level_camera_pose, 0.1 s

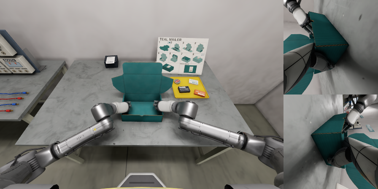R 137 633 447, 6 72 69, -100 2 5, 6, tips 19 50 132, 24 72 134, 6 73 133, -11 77 132. L -132 643 445, -18 71 69, -98 -10 -16, 4, tips 19 -51 133, 24 -71 134, 7 -72 135, -11 -73 131. Base. Head 0 49. Camera 670, 0 76 66, 100 0 0
R534658362506572569400502505006t500500500i500500500m500500500r500500500 L467661361482571569402490484004t500500500i500500500m500500500r500500500 B500500500 E500500

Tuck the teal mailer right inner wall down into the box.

R534661362502570572400501502000t501516493i500499499m499501500r500498499 L467663362481566572402490483000t504469483i499511496m499511496r500504499
